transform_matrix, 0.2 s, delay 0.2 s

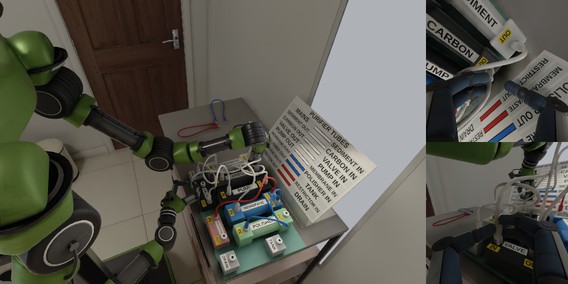R 423 43 970, 89 44 12, 44 -90 8, 4, tips 0 -10 125, 12 11 130, -12 12 131. L 720 40 980, 12 5 -99, 83 54 13, 23, tips 0 20 130, 12 -19 130, -12 -21 131. Base. Camera 250 -514 1757, 30 65 -70, 91 -41 1
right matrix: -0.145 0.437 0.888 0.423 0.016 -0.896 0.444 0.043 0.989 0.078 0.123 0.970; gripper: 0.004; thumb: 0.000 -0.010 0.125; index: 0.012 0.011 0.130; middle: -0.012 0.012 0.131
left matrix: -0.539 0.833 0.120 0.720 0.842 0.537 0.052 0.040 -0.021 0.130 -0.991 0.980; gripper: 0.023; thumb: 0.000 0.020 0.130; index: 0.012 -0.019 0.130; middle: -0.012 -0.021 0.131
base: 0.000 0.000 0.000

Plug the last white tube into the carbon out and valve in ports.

right matrix: -0.146 0.438 0.887 0.423 0.016 -0.896 0.444 0.043 0.989 0.079 0.123 0.970; gripper: 0.000; thumb: 0.000 0.009 0.110; index: 0.012 -0.008 0.118; middle: -0.012 -0.008 0.118
left matrix: -0.540 0.832 0.123 0.722 0.841 0.538 0.053 0.030 -0.022 0.132 -0.991 0.984; gripper: 0.089; thumb: 0.000 0.051 0.145; index: 0.012 -0.059 0.145; middle: -0.012 -0.058 0.146
